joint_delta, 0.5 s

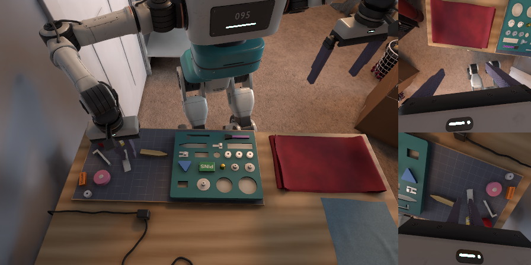R joints 86 81 -85 107 -90 91 31, 397 -431 63, 1 0 -100, -9 -100 0, 22. L joints 123 50 -93 110 -62 103 -117, 380 213 249, 0 0 -100, 0 -100 0, 128. Torso joints 231. Camera 786 -287 702, -55 13 -83, 23 97 0

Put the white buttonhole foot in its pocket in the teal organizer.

R475530492491490470326500
